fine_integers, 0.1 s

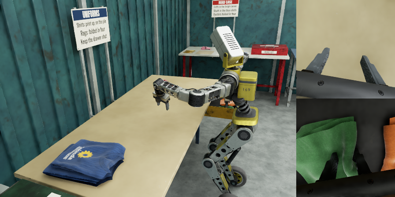R 101 -426 668, 0 4 -100, 15 -99 -4, 34. L 453 297 950, 5 -41 -91, -93 30 -19, 70. Base. Camera -102 1711 1620, 40 -84 -37, -91 -41 -5
10072,-42564,66793,-30906,-2299,29,3449,45275,29709,94984,16578,-23705,5489,6974,0,0,0

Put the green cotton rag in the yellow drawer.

10016,-42434,66481,-30913,-2315,32,3261,45291,29662,95019,16580,-23711,5485,6974,-1,2,0
